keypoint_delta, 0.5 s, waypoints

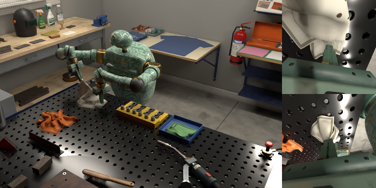R -417 880 1884, 35 91 -24, 56 0 83, 3. L -265 1011 1797, 0 100 0, 77 0 64, 0. Base. Camera 1026, 0 47 88, 100 -1 0

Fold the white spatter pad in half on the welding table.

R500500500498500496503500504 L501491500521499517480499482 B500500500
